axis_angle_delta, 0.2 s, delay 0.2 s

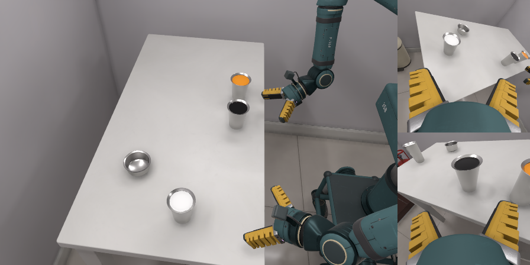R 527 -144 63, 78 41 -47, 47 -88 0, 87. L 578 331 177, 69 -50 -52, -44 -87 23, 87. Camera 675 691 840, 8 -66 -75, -99 -13 1

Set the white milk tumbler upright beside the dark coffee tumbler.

right position: -1.2 -0.3 0.5; rotation: 0.55 -0.21 0.81 0.2; gripper: 8.7
left position: 7.1 -2.1 -6.5; rotation: 0.58 -0.51 0.64 11.7; gripper: 8.7
